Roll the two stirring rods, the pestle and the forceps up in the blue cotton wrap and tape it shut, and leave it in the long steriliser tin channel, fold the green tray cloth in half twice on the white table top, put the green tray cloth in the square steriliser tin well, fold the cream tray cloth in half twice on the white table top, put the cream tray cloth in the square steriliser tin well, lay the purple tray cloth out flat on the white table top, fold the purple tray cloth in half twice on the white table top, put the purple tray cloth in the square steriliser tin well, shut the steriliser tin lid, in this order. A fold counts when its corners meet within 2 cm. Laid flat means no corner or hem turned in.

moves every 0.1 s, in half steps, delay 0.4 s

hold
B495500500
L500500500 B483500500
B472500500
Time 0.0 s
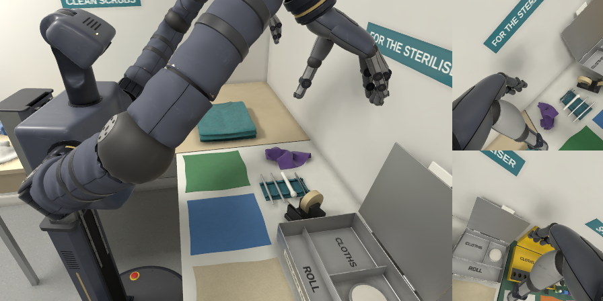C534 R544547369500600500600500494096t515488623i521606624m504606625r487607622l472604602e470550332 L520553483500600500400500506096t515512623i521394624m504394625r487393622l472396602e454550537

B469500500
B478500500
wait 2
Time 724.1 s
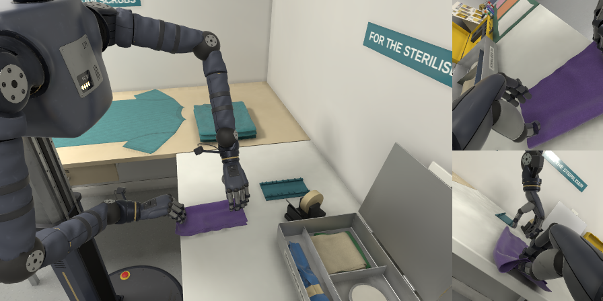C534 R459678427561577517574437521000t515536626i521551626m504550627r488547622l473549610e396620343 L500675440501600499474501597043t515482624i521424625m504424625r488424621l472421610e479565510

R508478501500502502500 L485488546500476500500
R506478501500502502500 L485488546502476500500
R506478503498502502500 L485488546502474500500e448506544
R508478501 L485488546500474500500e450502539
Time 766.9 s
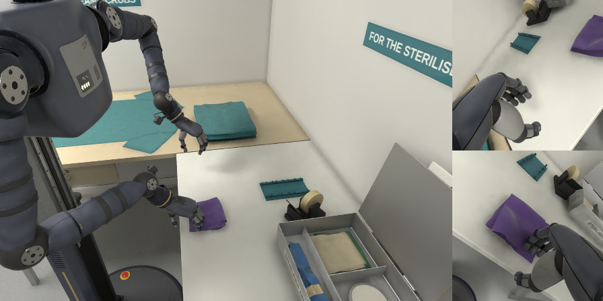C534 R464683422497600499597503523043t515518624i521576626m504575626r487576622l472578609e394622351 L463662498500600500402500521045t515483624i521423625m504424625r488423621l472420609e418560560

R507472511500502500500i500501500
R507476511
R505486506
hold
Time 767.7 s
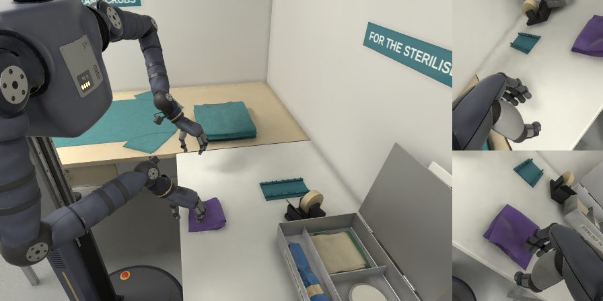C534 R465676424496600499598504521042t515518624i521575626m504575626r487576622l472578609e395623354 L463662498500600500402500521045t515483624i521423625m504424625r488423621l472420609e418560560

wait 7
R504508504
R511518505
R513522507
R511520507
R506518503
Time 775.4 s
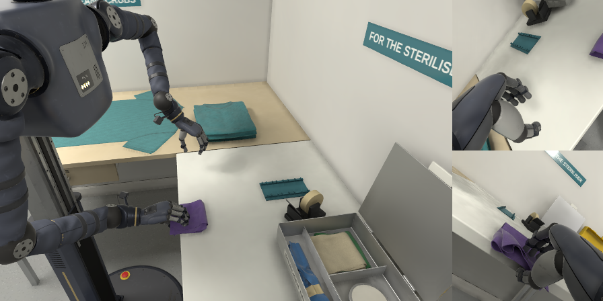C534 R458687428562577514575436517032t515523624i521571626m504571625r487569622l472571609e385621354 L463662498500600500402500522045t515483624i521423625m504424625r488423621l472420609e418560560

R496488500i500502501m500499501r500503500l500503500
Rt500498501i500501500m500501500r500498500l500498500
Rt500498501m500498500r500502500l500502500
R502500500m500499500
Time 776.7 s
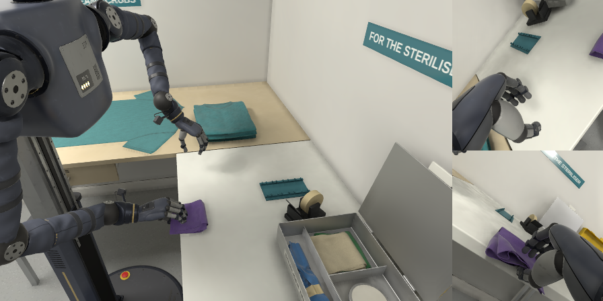C534 R457683428562577514575436517024t515527625i521566625m504566625r487566622l472568609e382621353 L463662498500600500402500521045t515483624i521423625m504424625r488423621l472420609e418560560

hold
R500498500
hold
hold
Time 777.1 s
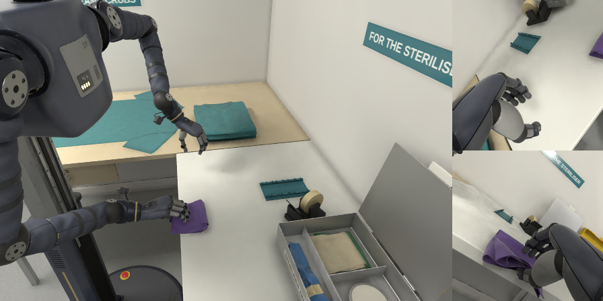C534 R459681428562577514575436517024t515527625i521566625m504566625r487566622l472568609e383621353 L463662498500600500402500521045t515483624i521423625m504424625r488423621l472420609e418560560

R496496498
R494494499
R494492499
R494490499
R494488499
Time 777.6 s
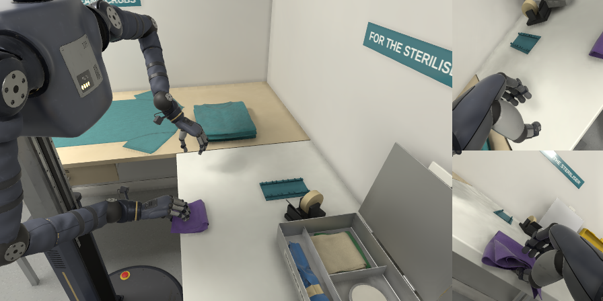C534 R459681428562577514575436517024t515527625i521566625m504566625r487566622l472568609e383621352 L463662498500600500402500521045t515483624i521423625m504424625r488423621l472420609e418560560

R496490498
R498494498
hold
hold
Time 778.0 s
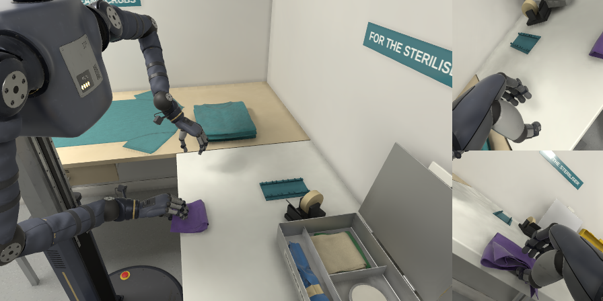C534 R458679428562577514575436517024t515527625i521566625m504566625r487566622l472568609e381620351 L463662498500600500402500522045t515483624i521423625m504424625r488423621l472420609e418560560

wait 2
R500500502500500498500
R502502502501500494500
R504502502501500494500
R504502502501500494500
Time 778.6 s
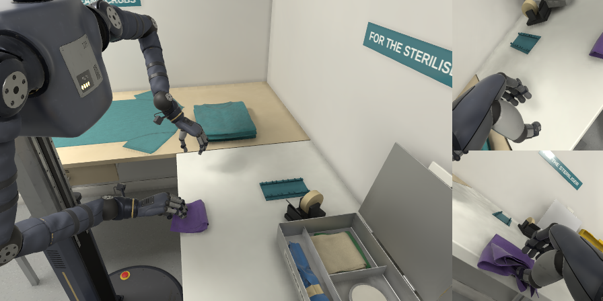C534 R457678428562577514575436517024t515527625i521566625m504566625r487566622l472568609e380620351 L463662498500600500402500521045t515483624i521423625m504424625r488423621l472420609e418560560

R504502504501500494500
R506502501
R506502501502500496500
R506504501501500494500
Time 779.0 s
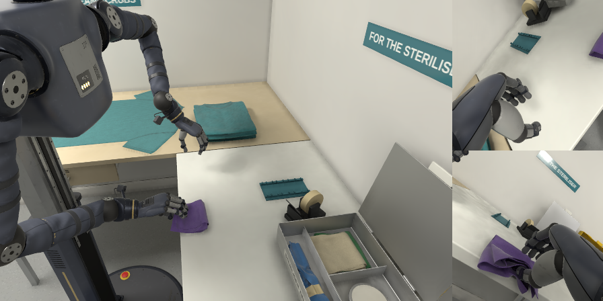C534 R458678428565574515572433516024t515527625i521566625m504566625r487566622l472568609e382620351 L463662498500600500402500521045t515483624i521423625m504424625r488423621l472420609e418560560

R504504502501500494500
R506504503502500496500
R508504503502500496500
R506506501502500496500
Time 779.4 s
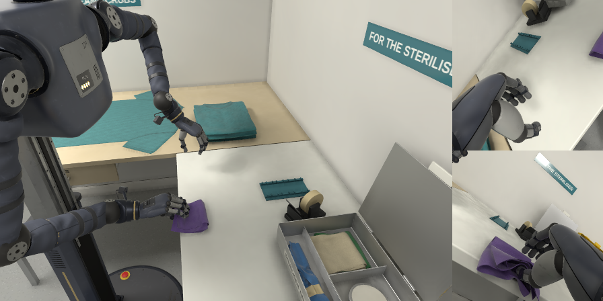C534 R459678429568571516570430516024t515527625i521566625m504566625r487566622l472568609e383621352 L463662498500600500402500521045t515483624i521423625m504424625r488423621l472420609e418560560

R504508498
R502508498500500498500
R502510498500500498500
R502508498500500498500
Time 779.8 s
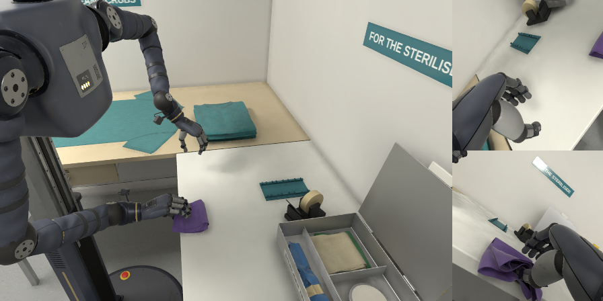C534 R461679430571569516567427515024t515527625i521566625m504566625r487566622l472568609e386622354 L463662498500600500402500521045t515483624i521423625m504424625r488423621l472420609e418560560

R502504500500500498500
R500502500
hold
hold
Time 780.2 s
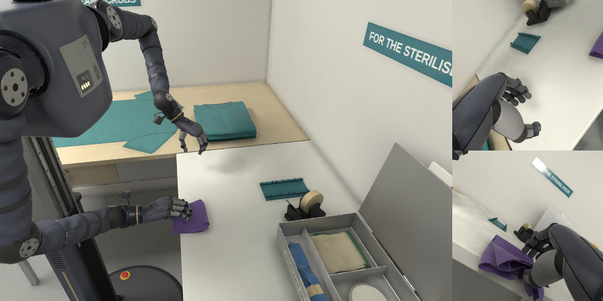C534 R461681429572567516566426515024t515527625i521566625m504566625r487566622l472568609e387622355 L463662498500600500402500521045t515483624i521423625m504424625r488423621l472420609e418560560

R498502498
R496504498t500498500
R494504499
R494502497
R493502495t499496500
R493502495t499495501
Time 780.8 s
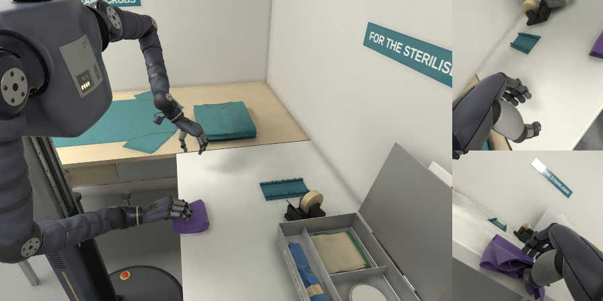C534 R461681429572567516565426515023t515529624i521566625m504566625r487566622l472568609e388622355 L463662498500600500402500521045t515483624i521423625m504424625r488423621l472420609e418560560

R495502494
R495502494t499494501
R493504495500500502500t499493501
R493506495
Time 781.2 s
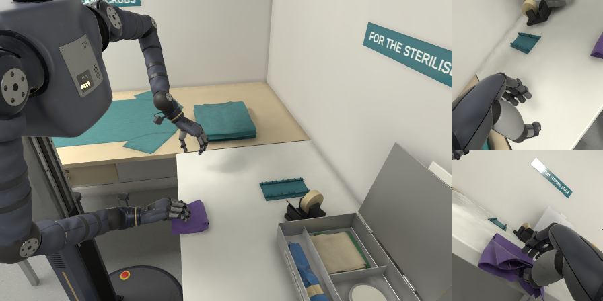C534 R460682428572567516565426515021t515530624i521566625m504566625r487566622l472568609e387622355 L463662498500600500402500521045t515483624i521423625m504424625r488423621l472420609e418560560

R495506494498500502500t499492502
R496506496t499491502
R496506496t499490502
Rt499488502
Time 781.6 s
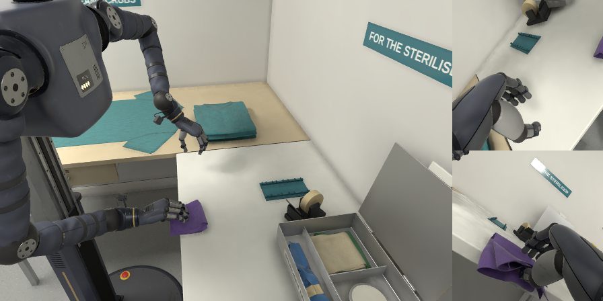C534 R459682428572567517566426515021t515530623i521566625m504566625r487566622l472568609e386622354 L463662498500600500402500521045t515483624i521423625m504424625r488423621l472420609e418560560

Rt499487502
R500506498t499486502
hold
R502504500t499485502
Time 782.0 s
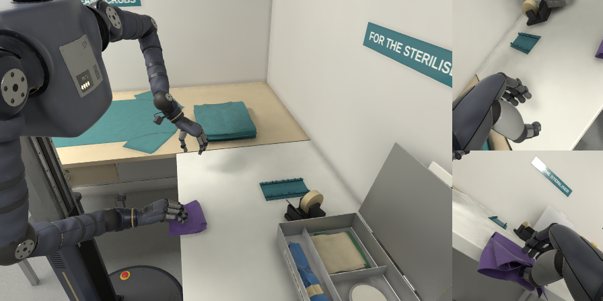C534 R458682427572568516566426515020t515532623i521566625m504566625r487566622l472568609e386621353 L463662498500600500402500521045t515483624i521423625m504424625r488423621l472420609e418560560

R506502501t499484502
R506502503500502502500t499484502
R509504505t499485502
R511504507500502502500t500486502
R513506507498504502500t501486502
R513506507
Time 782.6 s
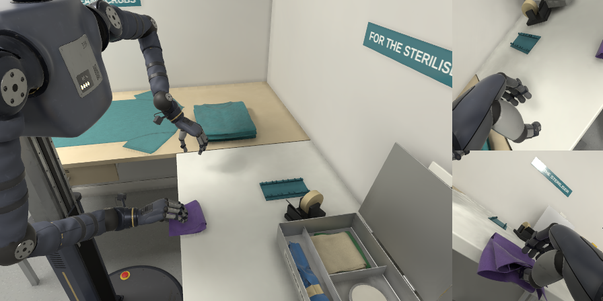C534 R458682427572568516566427515023t515529624i521566625m504566625r487566622l472568609e386621353 L463662498500600500402500522045t515483624i521423625m504424625r488423621l472420609e418560560

R513506507
R513508509500504502500t502487502
R513508509
R513508507498504502500t503488502
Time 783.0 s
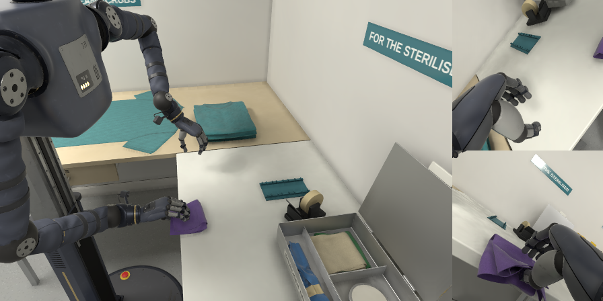C534 R460681429571569514567427513024t514527624i521566625m504566625r487566622l472568609e386622355 L463662498500600500402500522045t515483624i521423625m504424625r488423621l472420609e418560560

R513508507
R513508509500502502500
R513508509500502502500
R513508509
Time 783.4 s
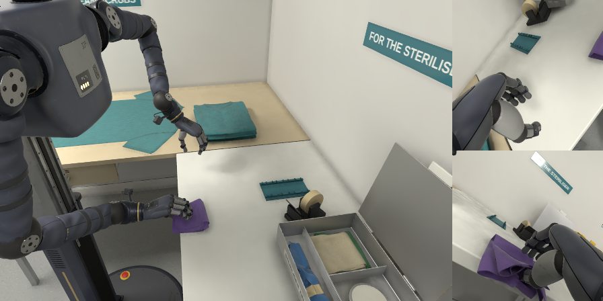C534 R462681431571569513568428512024t514527624i521566625m504566625r487566622l472568609e387622358 L463662498500600500402500522045t515483624i521423625m504424625r488423621l472420609e418560560

R513508509500502500500t503487502
R515508507498504502500
R513508507
hold
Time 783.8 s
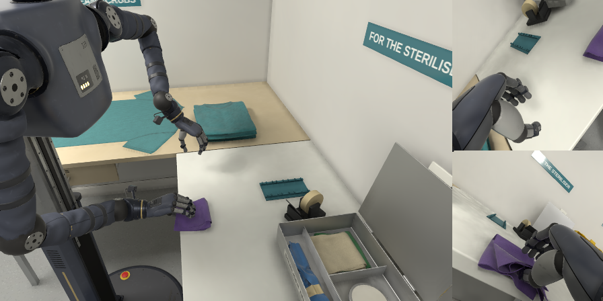C534 R464681432570570511569429511024t514527625i521566625m504566625r487566622l472568609e387623360 L463662498500600500402500521045t515483624i521423625m504424625r488423621l472420609e418560560

R504508502500500500500
R504508500t501487501
hold
hold
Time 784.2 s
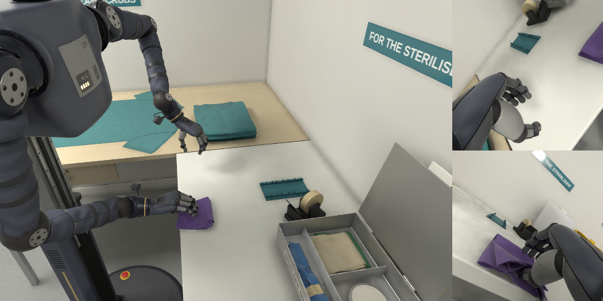C534 R466681434570571510570429510024t516527625i521566625m504566625r487566622l472568609e388623363 L463662498500600500402500521045t515483624i521423625m504424625r488423621l472420609e418560560

R503508494
R503508490
R501508488500498500500
R501508486t498488501
R500508484t496488500
R500508484t495488500
R499506490498498500500t494488501
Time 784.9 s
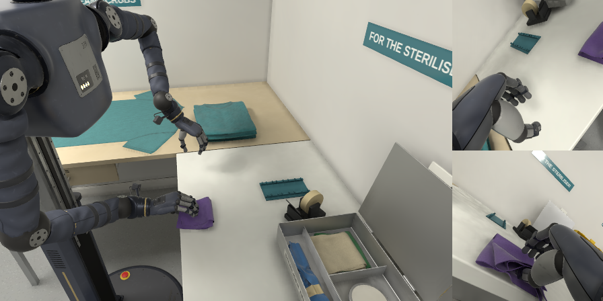C534 R466681433570571510570429510024t518527625i521566625m504566625r487566622l472568609e388623363 L463662498500600500402500521045t515483624i521423625m504424625r488423621l472420609e418560560

R499506494
Rt495489501
Rt495489501
hold
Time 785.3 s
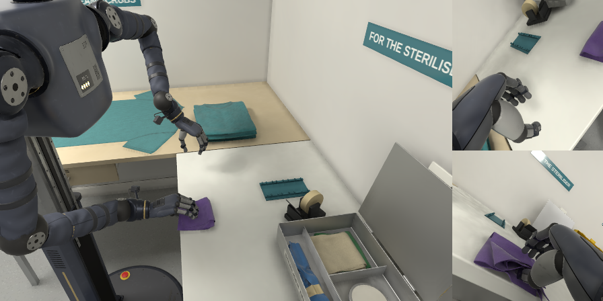C534 R466681431570571511570429510024t518527624i521566625m504566625r487566622l472568609e388623360 L463662498500600500402500521045t515483624i521423625m504424625r488423621l472420609e418560560

R500502498t496489502
R498500500
R496498502t498491501
R494498505t499492501
R493496507t501493501
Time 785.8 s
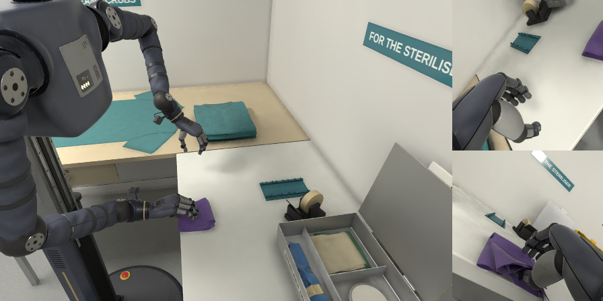C534 R466681431570571511570429511025t514526624i521566625m504566625r487566622l472568609e388623359 L463662498500600500402500521045t515483624i521423625m504424625r488423621l472420609e418560560

R491496509t502495501
R491496509t502497500
R491498511t502499500
R491498511t502501500
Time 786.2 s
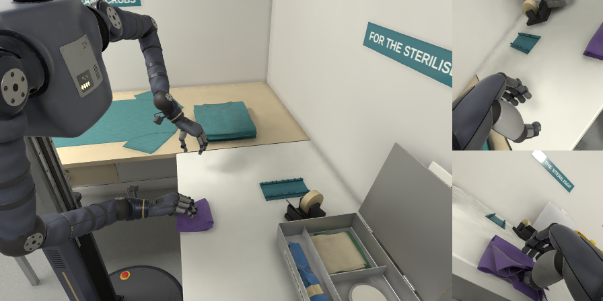C534 R465680432570571511570429511029t512523625i521566625m504566625r487566622l472568609e387623360 L463662498500600500402500522045t515483624i521423625m504424625r488423621l472420609e418560560

R491498509t502505500
R489500509t501507499
R489500509
R491502507
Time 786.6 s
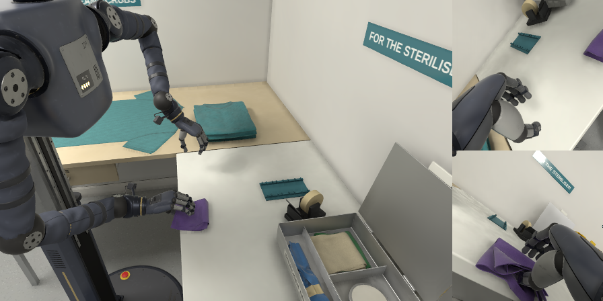C534 R463680434570571511570429511031t514520625i521566625m504566625r487566622l472568609e386623361 L463662498500600500402500522045t515483624i521423625m504424625r488423621l472420609e418560560

R492504505
R496506502
R498508500
R500510500
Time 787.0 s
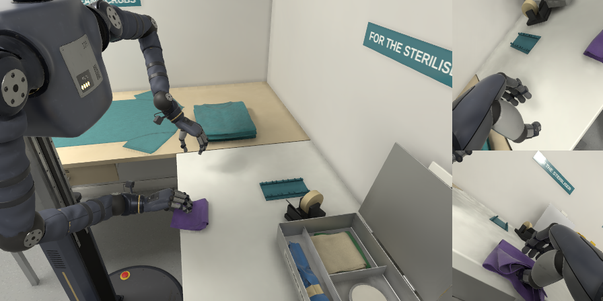C534 R461679436570571511570429511025t515526624i521566625m504566625r487566622l472568609e385623362 L463662498500600500402500521045t515483624i521423625m504424625r488423621l472420609e418560560

R500510500
hold
hold
hold
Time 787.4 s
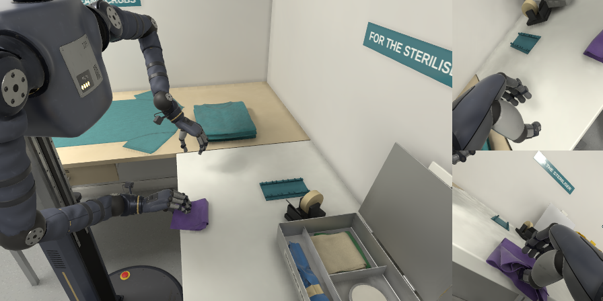C534 R460681436570571511570429511024t515527624i521566625m504566625r487566622l472568609e385623363 L463662498500600500402500521045t515483624i521423625m504424625r488423621l472420609e418560560

Rt500497501
R500500498
R500496498t500496501
R496496498500502500500t500496501
R490498497
R486498497500502500500t500497500
R483500496500504500500
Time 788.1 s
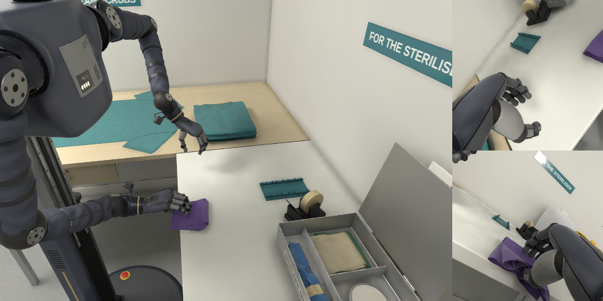C534 R460682436570571511570429511022t515529624i521566625m504566625r487566622l472568609e386623364 L463662498500600500402500521045t515483624i521423625m504424625r488423621l472420609e418560560

R485500495
R486500497500502500500
R490500497t500501500
R496500498500502500500t500502500
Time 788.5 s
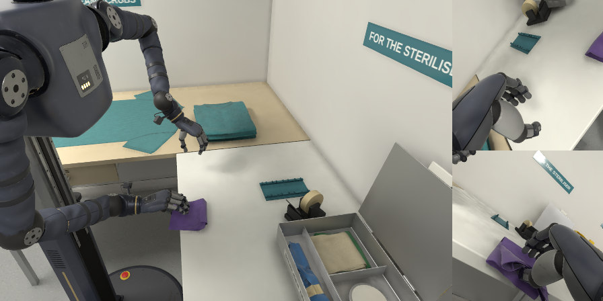C534 R458681436570571510570429510024t515527625i521566625m504566625r487566622l472568609e384622363 L463662498500600500402500522045t515483624i521423625m504424625r488423621l472420609e418560560

hold
hold
R500500500
hold
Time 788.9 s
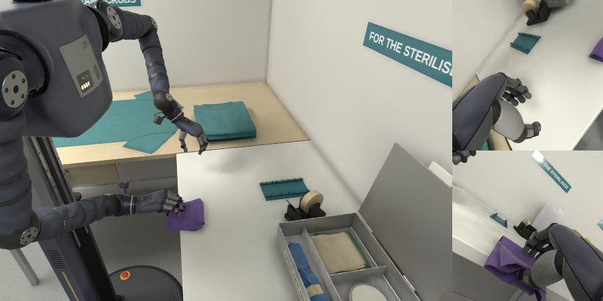C534 R455681435570571509570429509026t515525624i521566625m504566625r487566622l472568609e382622363 L463662498500600500402500522045t515483624i521423625m504424625r488423621l472420609e418560560

L500500496500502500500
L501500486500506502500
L501502474500512502500
R500500500 L500502464502518504500
L502502460502520504500
L503502455502522504500
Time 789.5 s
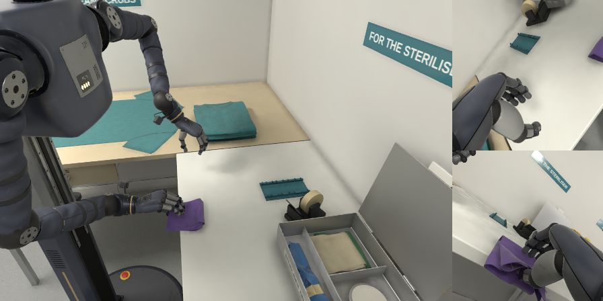C534 R455681435570571508570429509024t515527624i521566625m504566625r487566622l472568609e382622364 L463662497500600500403500523045t515483624i521423625m504424625r488423621l472420609e418560560

L501504454503522506500
L501504454503522506500
L503502453502522504500
L503502455500522504500
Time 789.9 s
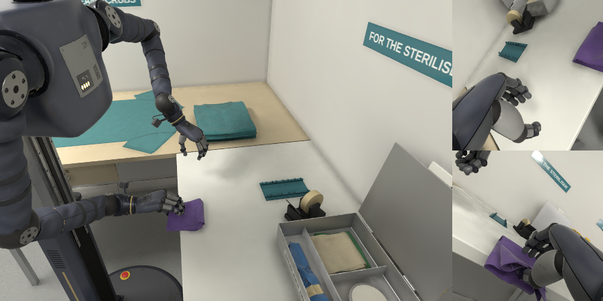C534 R455681435570571508570429509024t515527624i521566625m504566625r487566622l472568609e382622364 L463663490497600501407497536045t515483624i521423625m504424625r488423621l472420609e420564558

L501504456500522504500
L501504454503520506500
L501506454503520506500
L501512454504520504500e542524474
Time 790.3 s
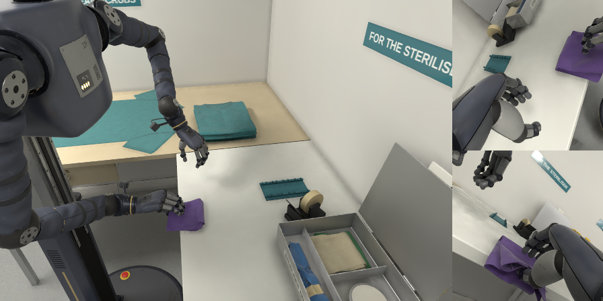C534 R455681435570571508570429509024t515527624i521566625m504566625r487566622l472568609e382622364 L464664479494600504414493551045t515483624i521423625m504424625r488423621l472420609e425569556

L503516453504518504500
L503514453504516504500
L503516453504516504500
L503516453504518504500
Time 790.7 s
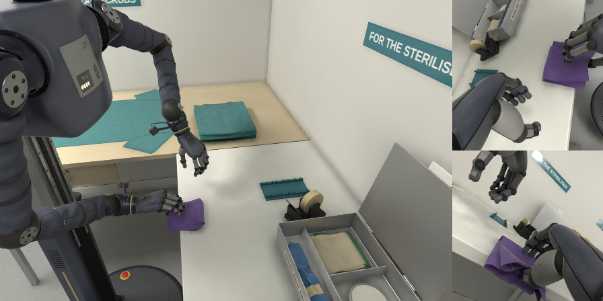C534 R455681435570571508570429509024t515527624i521566625m504566625r487566622l472568609e382622364 L464665469491599507424489564045t515483624i521423625m504424625r488423621l472420609e432575551

L501516454505518506500
L501514452505516506500
L501518456502514504500
L500524466502510502500
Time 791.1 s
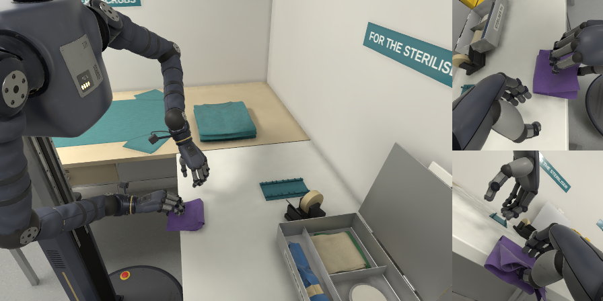C534 R455681435570571508570429509024t515527624i521566625m504566625r487566622l472568609e382622364 L464669459490599512433484573045t515483624i521423625m504424625r488423621l472420609e441581544

L497526474502506502500
L494524484
L495522490
L497520494
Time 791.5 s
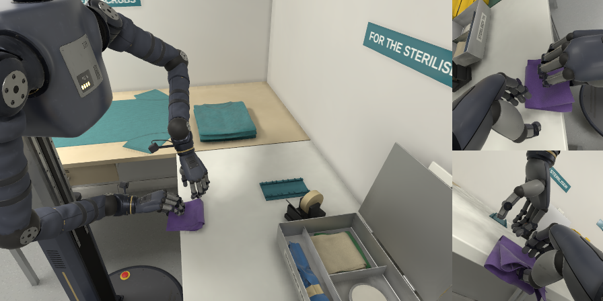C534 R455681435570571508570429509024t515527624i521566625m504566625r487566622l472568609e382622364 L464673449488598516443480580045t515483624i521423625m504424625r488423621l472420609e449586535

L500518496e503506492
L500516500
L500512500
L500512500
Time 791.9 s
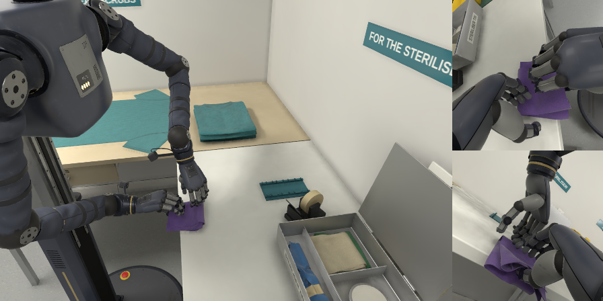C534 R455681435570571508570429509024t515527624i521566625m504566625r487566622l472568609e382622364 L464678446488598517445479581045t515483624i521423625m504424625r488423621l472420609e450590530

L500510500
hold
hold
Li501500500
